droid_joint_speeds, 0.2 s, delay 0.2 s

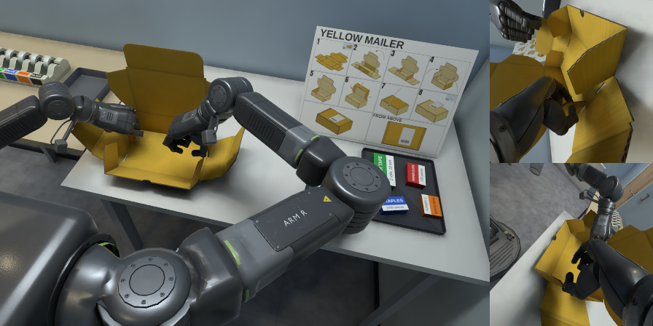R joints 83 46 -82 103 105 -62 -41, 436 -98 100, 1 1 -100, -3 100 1, 11, tips 18 29 106, 18 65 107, 6 44 74, -10 41 66, -22 39 59. L joints 46 38 -47 104 61 -57 -53, 526 105 35, 53 1 -84, -3 100 -1, 0, tips 18 -38 106, 19 -51 108, 6 -45 63, -10 -43 56, -22 -42 51. Torso joints 254. Base. Camera -53 -335 712, 63 12 -77, 22 -97 3

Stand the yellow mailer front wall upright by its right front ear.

[-0.05, 0.03, -0.16, 0.00, -0.03, 0.17, -0.10, 0.96, 0.000, 0.005, 0.002, 0.000, -0.007, 0.002, 0.000, 0.000, 0.000, 0.000, -0.005, 0.007, 0.002, -0.003, 0.005, 0.00, 0.00, 0.00, 0.00, 0.00, 0.00, 0.00, 1.00, 0.000, 0.000, 0.000, 0.000, 0.000, 0.000, 0.000, 0.000, 0.000, 0.000, 0.000, 0.000, 0.000, 0.000, 0.000, 0.000, 0.000, 0.000, 0.00]
